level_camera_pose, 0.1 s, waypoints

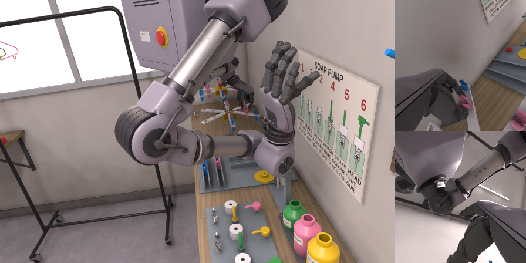R 185 154 569, 65 -75 14, -67 -65 -35, 96, tips 15 -12 123, 26 105 124, 5 106 125, -16 106 122, -40 102 103. L 176 552 1345, -2 100 2, -96 -3 27, 10, tips 15 -29 124, 22 -62 126, 5 -45 62, -12 -43 55, -28 -41 50. Base. Camera 747, -6 44 90, 99 14 0
R546539392565425514433435465096t500500500i500500500m500500500r500500500l500500500 L544638586498600502404497527010t500500500i500500500m500500500r500500500l500500500 B500500500

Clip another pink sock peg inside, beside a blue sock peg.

R546539392565425513433435465096 L544641586498600502404497527000t503487497i499514495
